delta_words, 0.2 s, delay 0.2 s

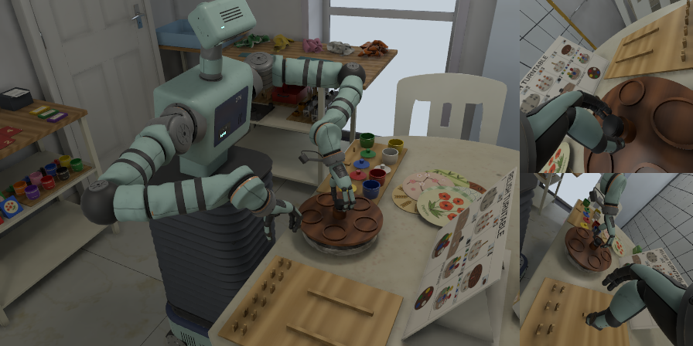R 4 696 836, 0 100 0, 86 0 51, 52, tips 13 7 105, 20 72 105, 5 72 105. L 180 780 1052, 0 100 0, -47 0 88, 42, tips 12 -11 104, 20 -67 105, 6 -67 105. Base. Camera 1637, -4 53 85, 100 7 0

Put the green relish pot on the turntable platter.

R right 0 close 1t500500500i500500500m500500500 L right 8 up 36 away 23 cw 2 open 25t500512500i500487500m500487500
